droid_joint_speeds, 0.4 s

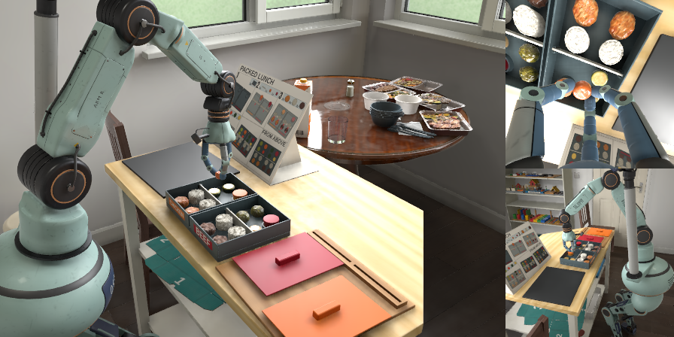R joints -36 19 106 -13 53 -56, 352 238 99, -5 -13 -99, -18 98 -12, 21, tips 0 -34 147, 8 6 147, -9 6 147. Torso joints 205. Base. Camera 196 -1033 752, 18 88 -45, 98 -20 0

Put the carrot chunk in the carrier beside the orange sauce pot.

[0.16, 0.03, 0.12, -0.07, -0.14, 0.03, 0.96, 0.000, 0.000, 0.000, 0.000, 0.000, 0.000, 0.000, 0.000, 0.000, 0.000, 0.000, 0.000, 0.000]
